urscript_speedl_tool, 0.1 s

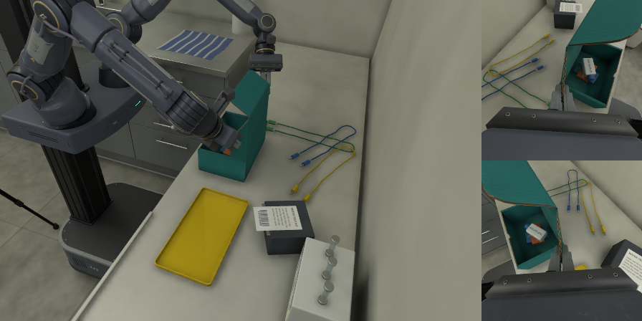R 16 542 696, 48 73 49, 73 -3 -68, 2. L 119 543 992, 7 73 -68, -100 3 -7, 2. Base. Camera 720, 4 66 75, 100 -6 0

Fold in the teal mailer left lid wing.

speedl(in_tool([0.001, -0.040, 0.003, -0.51, 0.02, 0.51]), a=5) # right
rq_move(246) # right
speedl(in_tool([0.002, 0.039, 0.002, 0.52, 0.02, -0.51]), a=5) # left
rq_move(246) # left
set_base([0.000, 0.000, 0.00])
